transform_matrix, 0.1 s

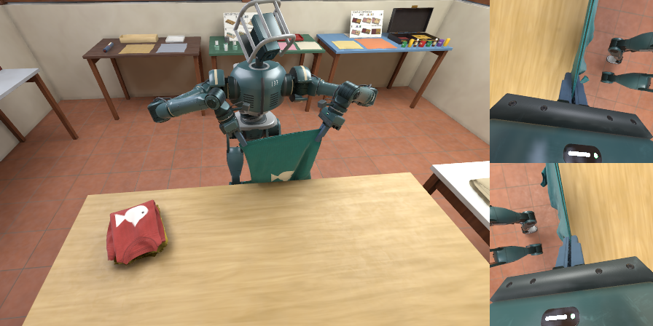R 431 -126 267, 17 47 -87, 98 0 19, 3. L 437 183 267, 16 -42 -89, -99 0 -17, 3. Base. Camera 1137 -212 842, -71 9 -70, 12 99 1
right matrix: -0.091 0.981 0.168 0.431 0.885 0.003 0.465 -0.126 0.456 0.191 -0.869 0.267; gripper: 0.003
left matrix: -0.068 -0.985 0.157 0.437 -0.907 -0.004 -0.422 0.183 0.416 -0.171 -0.893 0.267; gripper: 0.003
base: 0.000 0.000 0.000

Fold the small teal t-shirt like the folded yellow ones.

right matrix: -0.086 0.984 0.158 0.446 0.892 0.005 0.452 -0.113 0.444 0.180 -0.878 0.263
left matrix: -0.060 -0.988 0.139 0.452 -0.907 -0.004 -0.421 0.198 0.417 -0.152 -0.896 0.263; gripper: 0.000
